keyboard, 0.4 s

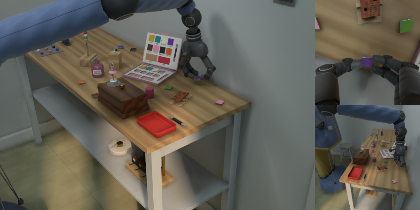R 151 677 1441, 13 99 7, -79 6 61, 20, tips 0 -23 159, 15 20 160, -15 20 160. Base. Camera 717, -1 49 87, 100 3 0

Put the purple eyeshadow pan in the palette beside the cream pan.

> a68 r17 w60 i7 q1 l10 x15 B 0 0 0.1
